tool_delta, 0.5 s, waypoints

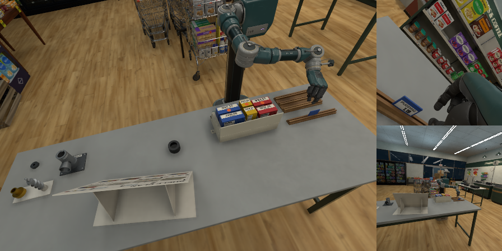R 537 684 653, -22 90 -37, 13 -35 -93, 5, tips 15 32 124, 16 61 126, 6 44 74, -10 40 66, -21 39 60. Base. Camera 1603, -9 78 62, 99 11 0

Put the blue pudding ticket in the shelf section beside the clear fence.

R526524511497499499499t500500501i500500500m500500500r500500500l500500500 B500500500
